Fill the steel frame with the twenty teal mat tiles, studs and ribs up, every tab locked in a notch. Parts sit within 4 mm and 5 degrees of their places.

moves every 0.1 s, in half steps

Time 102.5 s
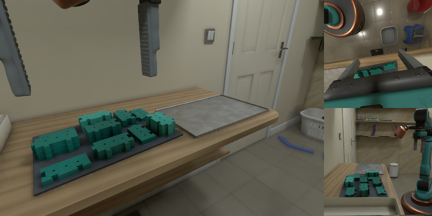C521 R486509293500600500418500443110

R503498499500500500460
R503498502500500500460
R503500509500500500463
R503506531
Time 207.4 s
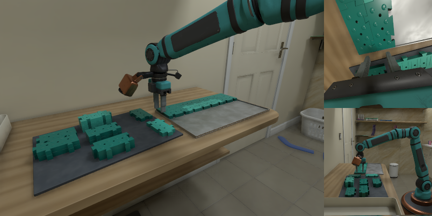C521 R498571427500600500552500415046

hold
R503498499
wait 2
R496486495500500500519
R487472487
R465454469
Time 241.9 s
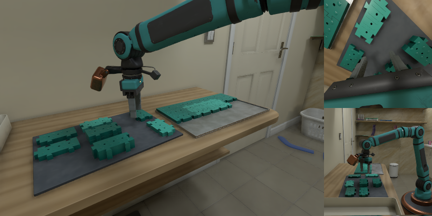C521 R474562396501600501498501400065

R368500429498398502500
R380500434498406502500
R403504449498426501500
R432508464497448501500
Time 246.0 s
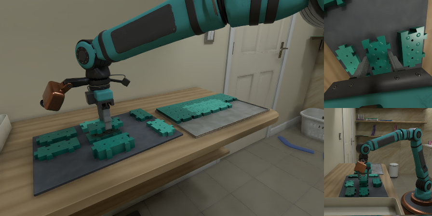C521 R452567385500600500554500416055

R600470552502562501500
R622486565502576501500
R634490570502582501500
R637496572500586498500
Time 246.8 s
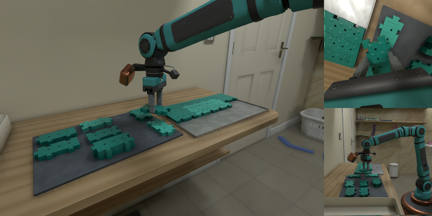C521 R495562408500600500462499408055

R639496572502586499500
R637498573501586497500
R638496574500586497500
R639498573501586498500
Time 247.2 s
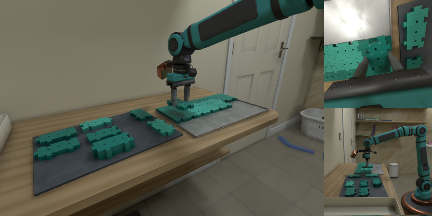C521 R523562423499600499415499448055

R639496572501586498500
R639498572502588496500
R637498574501588496500
R637498573501586496500
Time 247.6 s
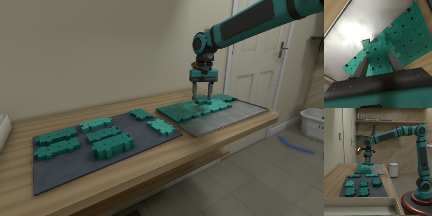C521 R545562434499600499400499494055

R639498573502586498500
R638498573502586498500
R636500573501586498500
R631506570499582498500
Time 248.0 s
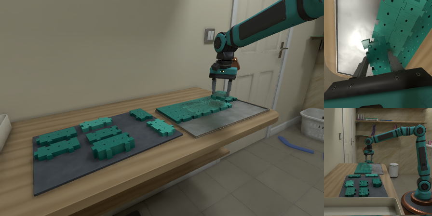C521 R573562449499600500416499554055

R622516565501576497500
R598524551500562497500
R569528535500544497500
R537526518501524498500
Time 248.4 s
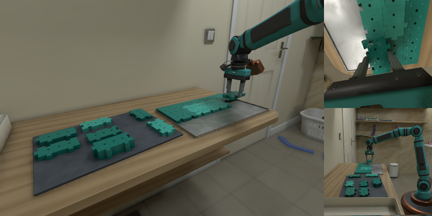C521 R590566459499600500442500582055

R514518507
R503510502
hold
hold
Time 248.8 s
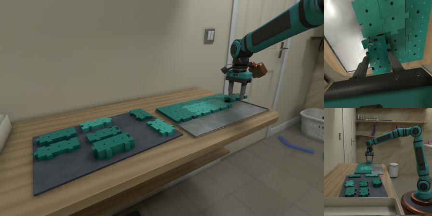C521 R594569461500600500448500585055

hold
R499496497
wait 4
R496498495
hold
hold
hold
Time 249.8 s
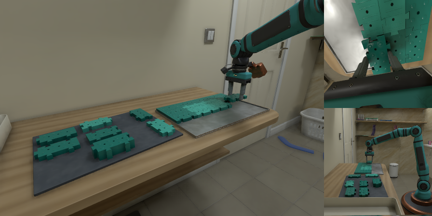C521 R593570460500600500448500585055

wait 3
R499498497
R499504497
R499508497500502500500
R499510497
R499510497
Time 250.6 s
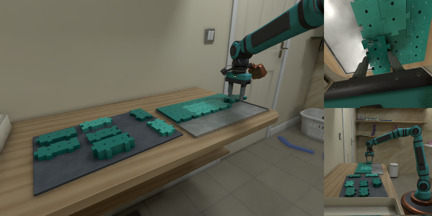C521 R593571460500600500448500586055

R499510497
R499508497
R499506497
R499504497
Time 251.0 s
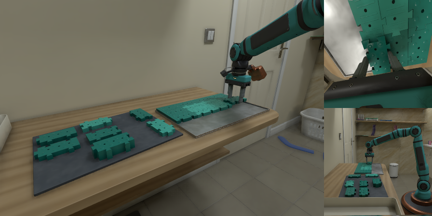C521 R593573460500600500449500586055

hold
hold
hold
R499496497500500500510
hold
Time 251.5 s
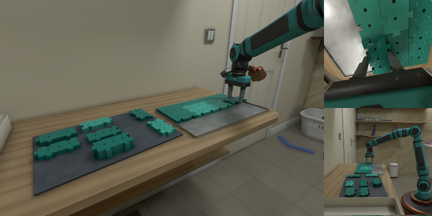C521 R593574460500600500449500586055

hold
hold
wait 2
R498486499
R495472497
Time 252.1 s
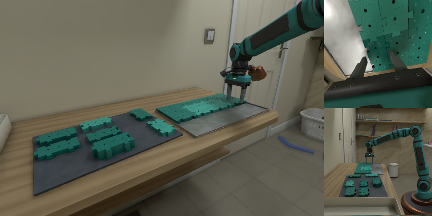C521 R593573460500600500449500586065

R481456489
R462450477
R429458460500498500500
R401470443
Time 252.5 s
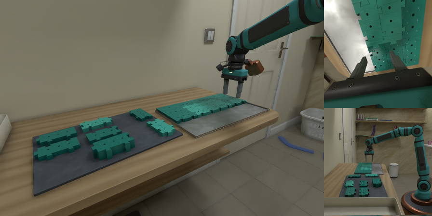C521 R584565456500600500448500586065

R380484432500498500500
R370492428500498500500
R365498425
R364498424499496502500
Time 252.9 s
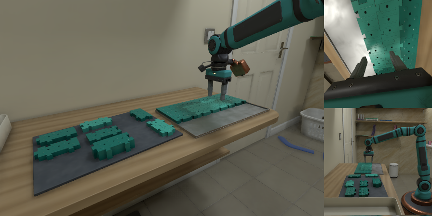C521 R561564443501600500447500585065

R364498424
R363498425
R364498424499498502500
R363498425
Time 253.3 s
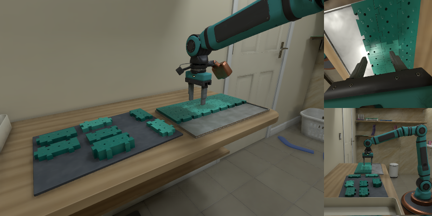C521 R536564429501600500446500584065

R363500425499498502500
R363500425499496502500
R365500425
R365498425
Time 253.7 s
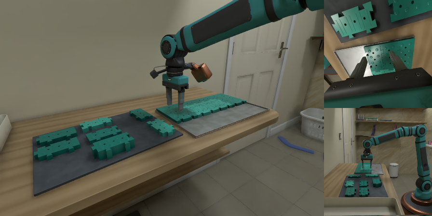C521 R511564416501600500445500583065

R365498425499498502500
R365498425
R364498427499498502500
R364500426499498502500
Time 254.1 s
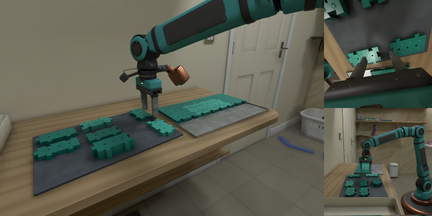C521 R486564403501600500444500583065

R364500426
R366498427499496502500
R371500430
R380502435
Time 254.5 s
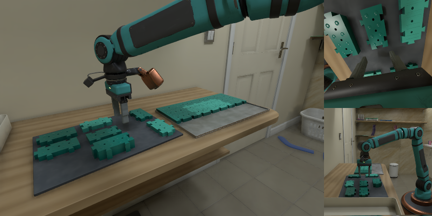C521 R464564391501600500442500582065

R405508448
R433512463
R467512481
R486508492
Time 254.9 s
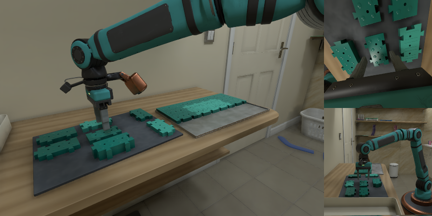C521 R450566383501600500442500582065

R498504499
hold
hold
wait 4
R504496501
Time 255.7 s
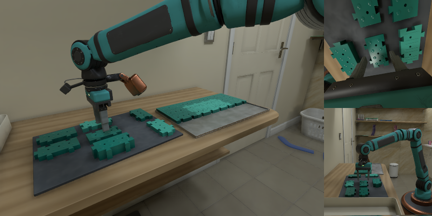C521 R449567383500600500442500582065

hold
R504496501
hold
hold
R503504500
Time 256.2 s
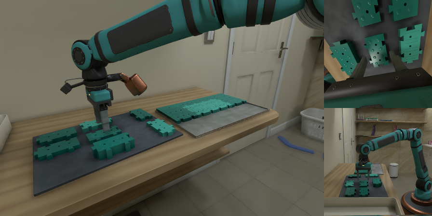C521 R450567383500600500442500582065

R504514501500498500500
R504522501
R503526500
R503526500
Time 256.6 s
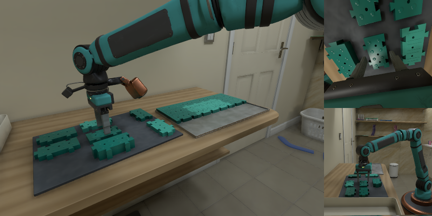C521 R450571383500600500441500581065

R503524500
R503518500
R503510500
hold
